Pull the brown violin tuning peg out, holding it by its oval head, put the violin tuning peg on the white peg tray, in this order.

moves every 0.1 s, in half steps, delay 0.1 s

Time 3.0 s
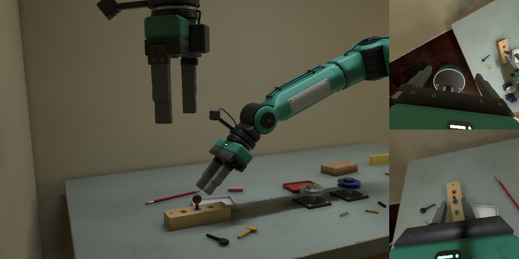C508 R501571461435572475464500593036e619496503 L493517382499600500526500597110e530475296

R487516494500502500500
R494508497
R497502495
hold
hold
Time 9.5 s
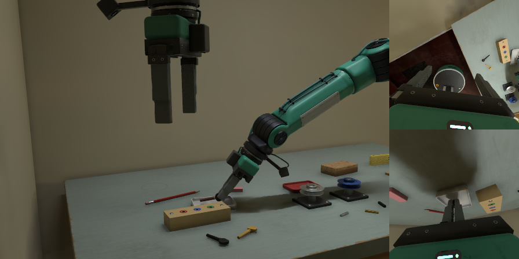C508 R514584487440580503496500400004e627497506 L493517382499600500526500597110e530475296

hold
hold
hold
R502498496500500500518
hold
hold
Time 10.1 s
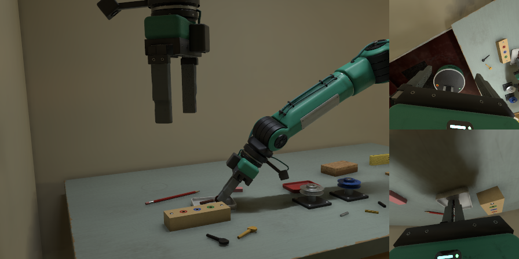C508 R513586487440580503496500400011e627498505 L493517382499600500526500597110e530475296

R501496497
R501484497
R503462498
R508436498
R515410498e528464505
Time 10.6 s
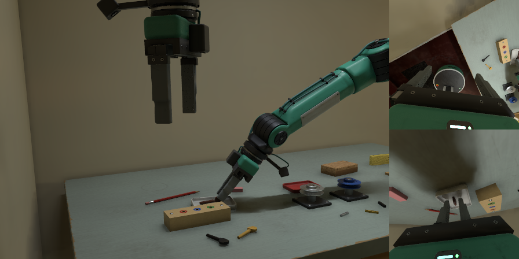C508 R514582487440580503496500400022e628497506 L493517382499600500526500597110e530475296

R521406497500500500535
R520420495
R516448496
R508476498
hold
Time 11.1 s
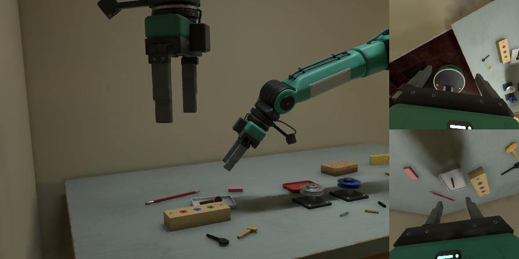C508 R518562486439579503496500400057e637490508 L493516382499600500526500597110e530475296

hold
hold
hold
hold
hold
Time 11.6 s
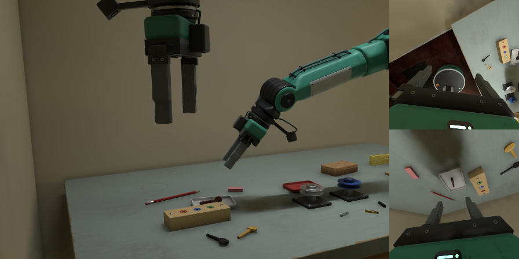C508 R518561487440580503496500400057e638490508 L493517382499600500526500597110e530475296

hold
hold
hold
hold
hold
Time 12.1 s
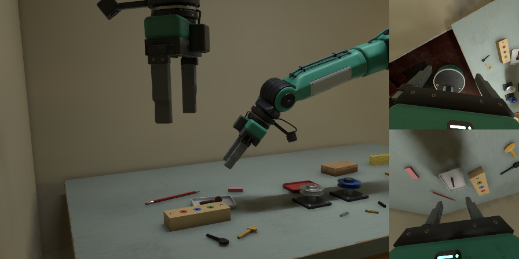C508 R518561487440580503496500400057e638490508 L493517382499600500526500597110e530475296

done
